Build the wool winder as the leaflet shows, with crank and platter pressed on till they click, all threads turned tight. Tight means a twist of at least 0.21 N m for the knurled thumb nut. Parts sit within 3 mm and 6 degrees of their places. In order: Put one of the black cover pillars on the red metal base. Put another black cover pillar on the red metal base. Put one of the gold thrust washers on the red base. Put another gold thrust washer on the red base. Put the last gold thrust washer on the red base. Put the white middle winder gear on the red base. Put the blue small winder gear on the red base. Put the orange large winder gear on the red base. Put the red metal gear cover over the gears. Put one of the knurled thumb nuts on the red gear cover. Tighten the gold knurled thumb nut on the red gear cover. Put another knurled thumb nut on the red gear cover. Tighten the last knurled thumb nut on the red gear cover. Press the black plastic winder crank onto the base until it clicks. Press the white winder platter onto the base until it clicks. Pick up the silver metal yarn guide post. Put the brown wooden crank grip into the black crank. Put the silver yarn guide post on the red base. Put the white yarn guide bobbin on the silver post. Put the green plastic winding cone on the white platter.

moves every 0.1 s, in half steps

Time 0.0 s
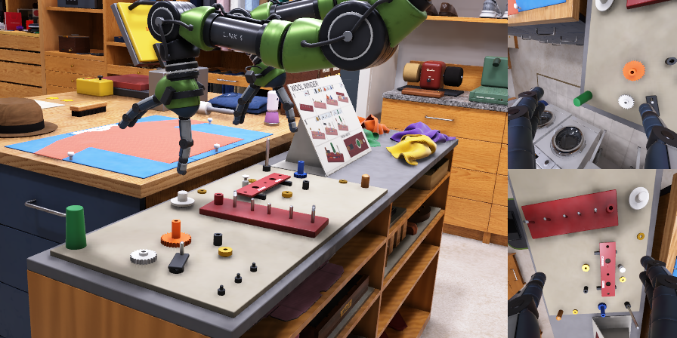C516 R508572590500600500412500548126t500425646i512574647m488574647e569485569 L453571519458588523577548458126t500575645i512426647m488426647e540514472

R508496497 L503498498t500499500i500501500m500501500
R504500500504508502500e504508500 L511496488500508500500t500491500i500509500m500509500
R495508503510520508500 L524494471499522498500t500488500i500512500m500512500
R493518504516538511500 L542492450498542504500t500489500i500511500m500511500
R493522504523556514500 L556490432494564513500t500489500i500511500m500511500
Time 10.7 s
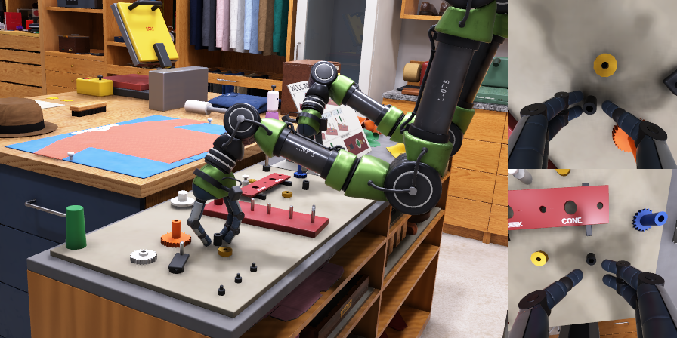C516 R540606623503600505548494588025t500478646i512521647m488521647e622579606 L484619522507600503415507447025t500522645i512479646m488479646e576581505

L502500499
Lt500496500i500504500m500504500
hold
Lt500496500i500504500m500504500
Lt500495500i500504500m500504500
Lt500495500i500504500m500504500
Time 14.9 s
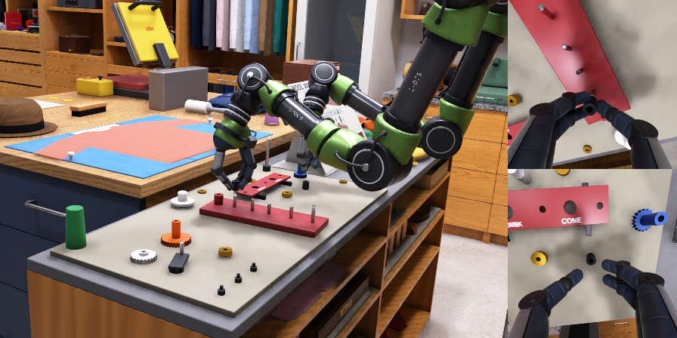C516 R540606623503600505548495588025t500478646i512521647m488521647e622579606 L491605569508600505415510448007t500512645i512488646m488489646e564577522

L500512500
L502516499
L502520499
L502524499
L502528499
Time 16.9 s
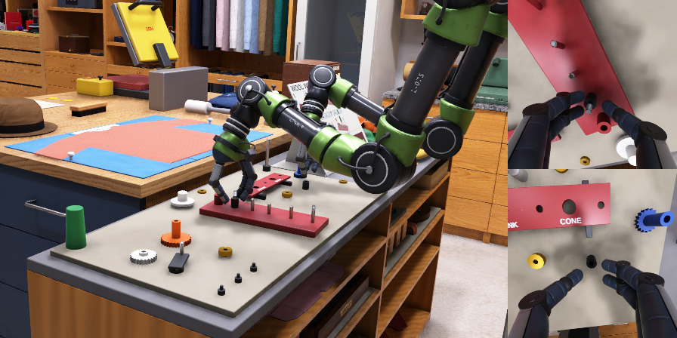C516 R539610623503600505548494588025t500478646i512521647m488521647e622579606 L491610569508600505415510448028t500525646i512479646m488480646e565577521

R501526497503500501500 L487436477t500513500
L474456453498500501500
R502504499 L453474421i500496500m500496500
L438482395
L425488375498500501500
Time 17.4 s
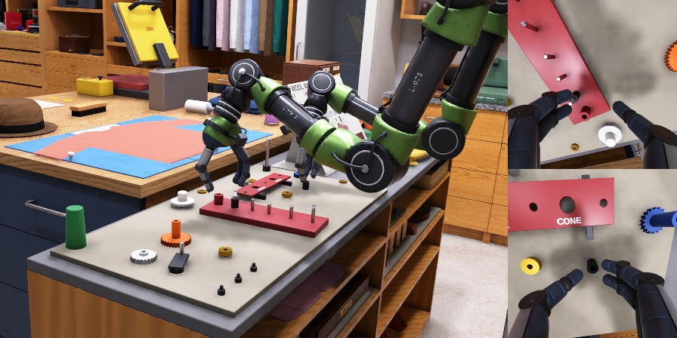C516 R539613623503600506548493588025t500478646i512521647m488521647e623580605 L484601558508600505415509448056t500537646i512464646m488464646e562577520

L420490364
L416494359498500504500
L414498355
L414502355498500504500
L415508357498500504500
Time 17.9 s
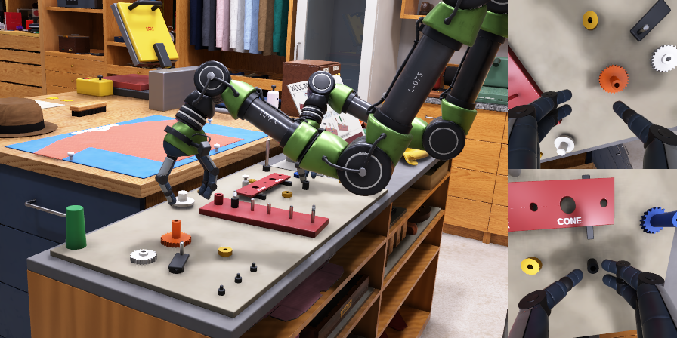C516 R539613623503600506548493588025t500478646i512521647m488521647e623580605 L466601529507600504415508448056t500537646i512464646m488464646e555575512

L417514360
L423524369498500504500
L436530392
L454536420
L475526454
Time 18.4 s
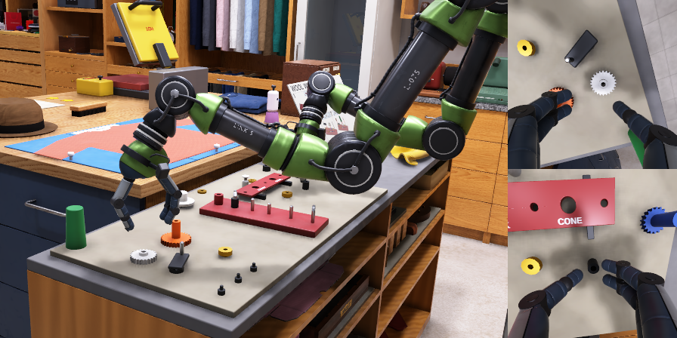C516 R539613623503600506548493588025t500478646i512521647m488521647e623580605 L451606504506600504415507448056t500537646i512464646m488464646e546572505

L490514478
hold
hold
hold
R502504499
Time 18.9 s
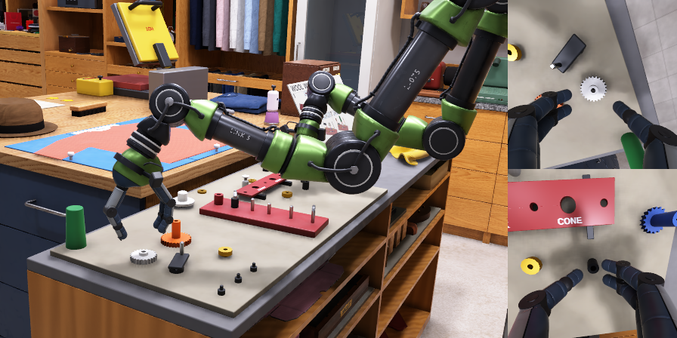C516 R539613623503600506548493588025t500478646i512521647m488521647e623580605 L450608501505600503415506448056t500537646i512464646m488464646e546572504

R500510500499500498500
R502518499
R501522502
R503524501
R503522501 L503498501
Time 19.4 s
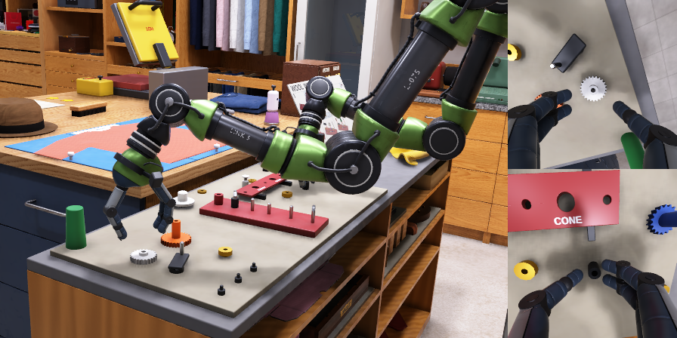C516 R539617623504600506548493588025t500478646i512521647m488521647e623580605 L450608502505600503415506448056t500537646i512464646m488464646e546572504

R503516501
R503510501
hold
hold
hold
Rt500506500i500495500m500495500
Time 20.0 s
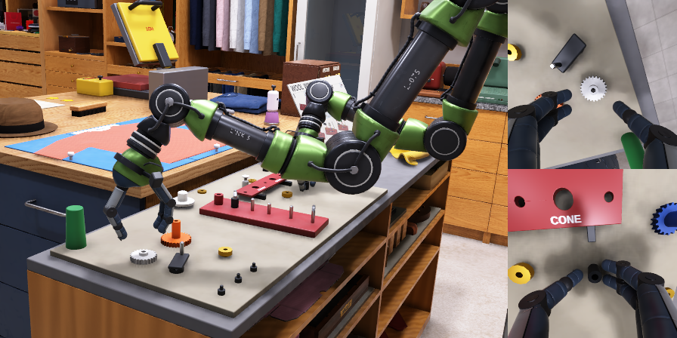C516 R539619623504600506548493588025t500478646i512521647m488521647e624580605 L450608502505600503415506448056t500537646i512464646m488464646e546572504

hold
Rt500506500i500495500m500495500
Rt500506500i500495500m500495500
Rt500506500i500495500m500495500
Rt500506500i500495500m500495500
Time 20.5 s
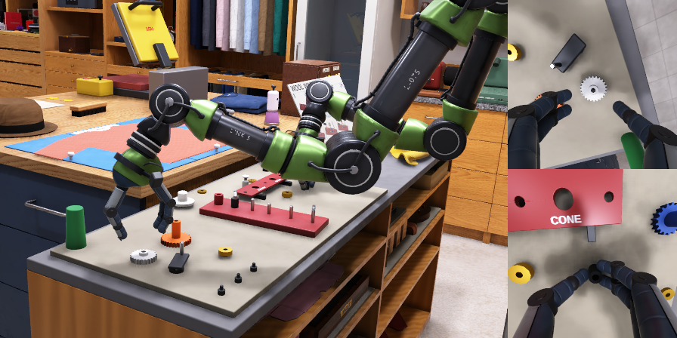C516 R539619623504600506548493588009t500487646i512514647m488514647e624580605 L450608502505600503415506448056t500537646i512464646m488464646e546572504

Rt500501500i500499500m500495500
Rt500503498i500497499m500498499
Rt500507497i500495498m500496498
Rt500510495i500493497m500494497
Rt500508497i500494498m500495498
hold
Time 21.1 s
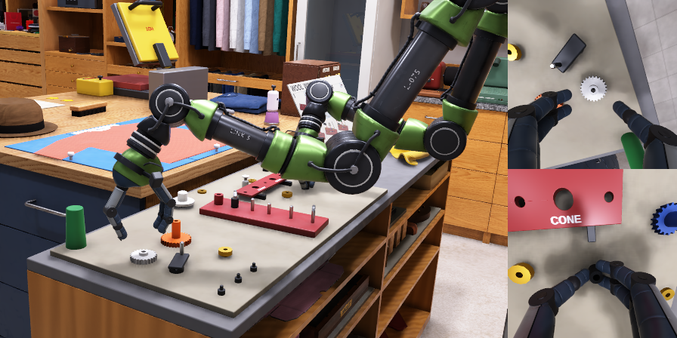C516 R539619623504600506548493588006t500489645i512513647m488513647e624580605 L450608502505600503415506448056t500537646i512464646m488464646e546572504

Ri500494498m500494498
hold
hold
R502480499i500493497
R502460496t500508497
R500448478
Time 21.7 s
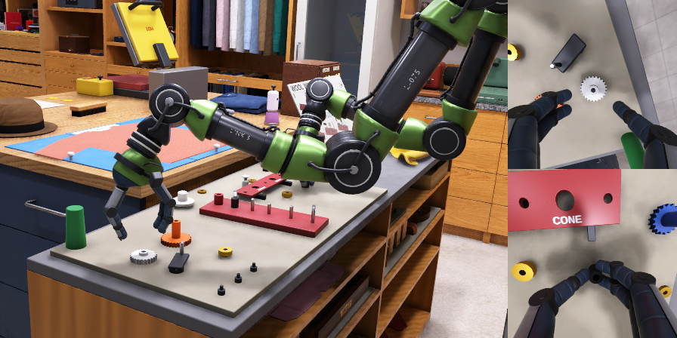C516 R539616623504600506548493588006t500489645i512513646m488513647e624580605 L450608502505600503415506448056t500537646i512464646m488464646e546572504

R500446457
R499452422
R498458391m500493498
R497466365i500493497m500493497
R495470350502500499500
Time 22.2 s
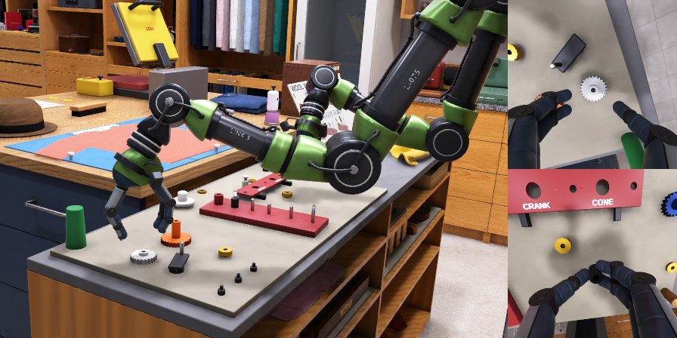C516 R538607607504600506548492588006t500489645i512513646m488512647e624580602 L450608502505600503415506448056t500537646i512464646m488464646e546572504

R495476343t500509496i500492497
R494482339m500493497
R494486339
R496488337500500500500
R496492342
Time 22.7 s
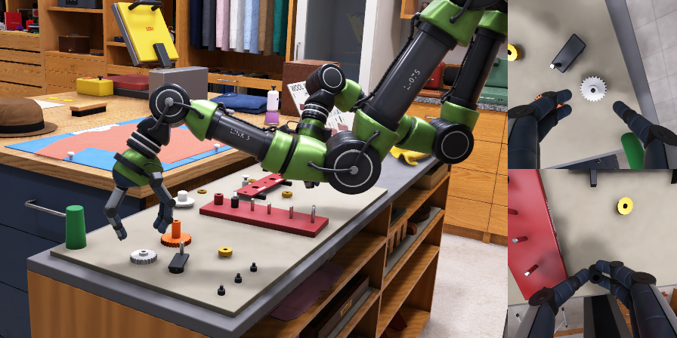C516 R536603574505600508548491587006t500489645i512513646m488512646e621579595 L450608502505600503415506448056t500537646i512464646m488464646e546572504

R496494349
R497498372
R498498398
R501498437
hold
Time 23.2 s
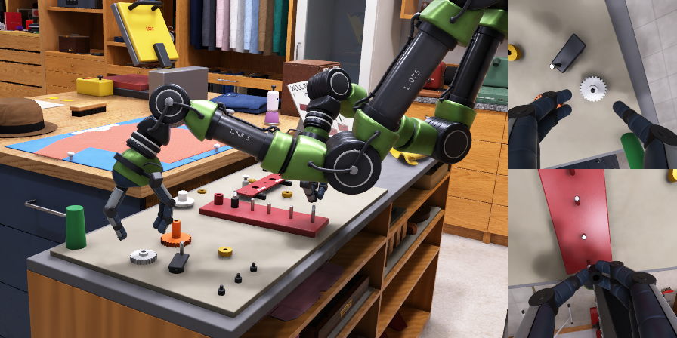C516 R535603548505599509548490587006t500489645i512513646m488512646e616577587 L450608501505600503415506448056t500537646i512464646m488464646e546572504

hold
hold
hold
hold
R502504503
R503508505
